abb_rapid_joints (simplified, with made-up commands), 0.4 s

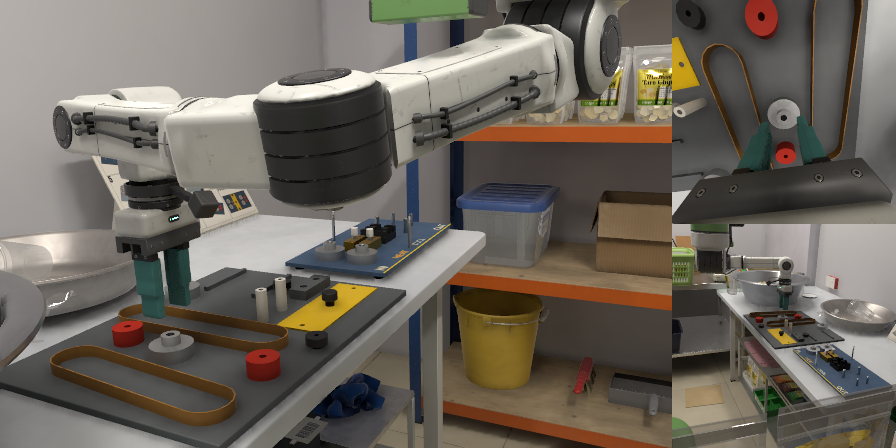R joints -77 80 89 96 -80 -92 -19, 751 222 83, 0 0 -100, -1 100 0, 36. Torso joints 317. Base. Camera 206 779 348, 46 -86 -23, -88 -47 -4
MoveAbsJ [-77.5,79.7,88.9,95.6,-79.8,-92.1,-18.5], v10, fine, tool0;
g_MoveTo 36.4;
Set_torso [316.6];
Set_base [0.0,0.0,0.0];

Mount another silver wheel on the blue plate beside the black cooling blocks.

MoveAbsJ [-77.5,78.3,90.0,95.0,-78.2,-91.0,-18.1], v50, fine, tool0;
